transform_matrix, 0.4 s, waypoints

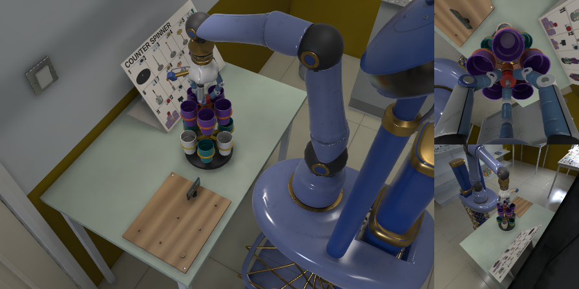R 452 -25 269, 0 0 -100, 35 -94 0, 23, tips 0 -17 146, 18 10 146, -19 11 146. Base. Camera -34 688 1156, 32 -52 -79, -86 -50 -2
matrix: 0.937 0.349 0.001 0.452 0.349 -0.937 0.003 -0.025 0.002 -0.002 -1.000 0.269; gripper: 0.023; thumb: 0.000 -0.017 0.146; index: 0.018 0.010 0.146; middle: -0.019 0.011 0.146
base: 0.000 0.000 0.000

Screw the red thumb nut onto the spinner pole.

matrix: 0.807 -0.591 0.002 0.456 -0.591 -0.807 0.000 -0.028 0.002 -0.001 -1.000 0.267; gripper: 0.009; thumb: 0.000 -0.007 0.141; index: 0.000 0.005 0.138; middle: -0.003 0.002 0.138
